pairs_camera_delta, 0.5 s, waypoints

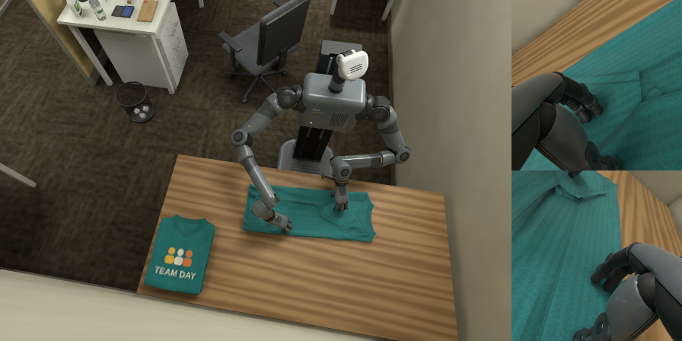R 126 273 1562, 1 41 91, 94 30 -14, 63, tips 17 7 124, 27 87 125, 6 87 124, -16 86 121. L 420 168 1601, -1 40 92, -17 -90 40, 57, tips 17 -10 124, 27 -83 125, 6 -84 125, -16 -83 121. Base. Camera 1557, 0 -41 -91

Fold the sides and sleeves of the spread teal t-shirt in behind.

R: position x=+0 y=+1 z=+2 grip=-1 thumb thumb_x=+0 thumb_y=+0 thumb_z=+0 index index_x=+0 index_y=+0 index_z=+0 middle middle_x=+0 middle_y=+0 middle_z=+0 ring ring_x=+0 ring_y=+0 ring_z=+0 | L: position x=+0 y=+2 z=+4 grip=-1 thumb thumb_x=+0 thumb_y=+0 thumb_z=+0 index index_x=+0 index_y=-1 index_z=+0 ring ring_x=+0 ring_y=+0 ring_z=+0 | base forward=+0 left=+0 turn_left=+0.0
